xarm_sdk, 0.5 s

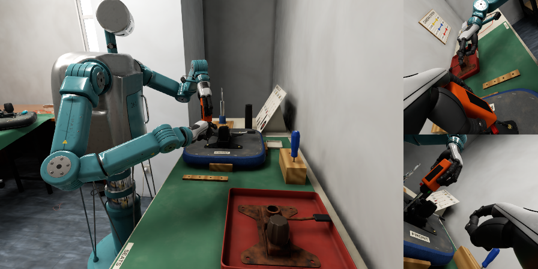R 457 -174 187, 45 49 -74, 50 55 67, 0, tips 33 78 94, 29 110 121, 5 40 64. L 436 55 246, 3 1 -100, -31 95 0, 36, tips 15 -21 124, 21 -72 126, 4 -73 125. Base. Camera 478 -994 492, -6 95 -32, 100 5 -5
right.set_servo_cartesian([457.2, -174.4, 186.7, 138.0, 0.1, 137.5])
right.set_gripper_position(0)
right.move_thumb(32.7, 78.2, 94.3)
right.move_index(28.8, 109.6, 121.1)
right.move_middle(5.3, 40.2, 63.7)
left.set_servo_cartesian([435.8, 54.9, 246.4, -179.8, 2.0, -162.1])
left.set_gripper_position(319)
left.move_thumb(15.0, -21.5, 124.3)
left.move_index(20.8, -72.1, 125.8)
left.move_middle(4.1, -72.9, 125.1)
base.move(0.0, 0.0, 0.0)

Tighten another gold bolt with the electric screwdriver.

right.set_servo_cartesian([456.8, -174.3, 186.7, 138.0, 0.1, 137.5])
right.move_thumb(32.6, 78.0, 94.1)
right.move_index(28.9, 109.8, 121.0)
right.move_middle(5.3, 40.2, 63.6)
left.set_servo_cartesian([436.0, 55.0, 238.2, -179.9, 2.0, -162.1])
left.set_gripper_position(184)
left.move_thumb(18.2, -52.3, 114.4)
left.move_index(20.3, -50.2, 119.5)
left.move_middle(3.9, -66.5, 123.1)
